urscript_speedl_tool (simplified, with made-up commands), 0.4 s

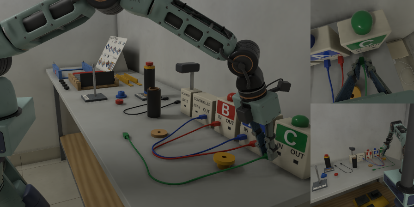R 306 336 671, 37 91 17, 44 -1 -90, 16. Base. Camera 1244, 0 29 96, 100 0 0

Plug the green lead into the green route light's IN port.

speedl(in_tool([0.017, -0.001, 0.007, 0.03, -0.01, 0.01]), a=5)
rq_move(255)
set_base([0.000, 0.000, 0.000])
